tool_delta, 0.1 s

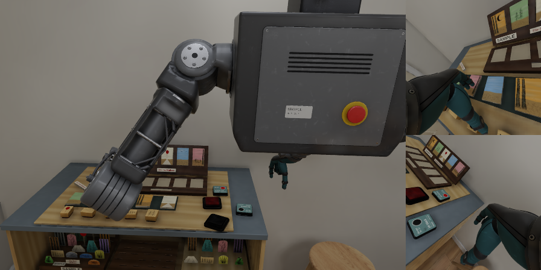R 307 529 1003, 0 100 -1, -30 1 95, 53, tips 15 0 124, 15 93 125, 6 44 74, -10 40 66. L -331 585 947, 1 100 0, 69 -1 -72, 92, tips 15 7 125, 24 -101 125, 6 -100 125, -10 -40 66. Base. Camera 652, 1 33 95, 100 -2 0

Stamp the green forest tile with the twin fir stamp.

R500500500500500500501t500500500i500500500m500501500r500500500 L518537502500500480499t500499500i500500500m500499500r500500500 B500500500
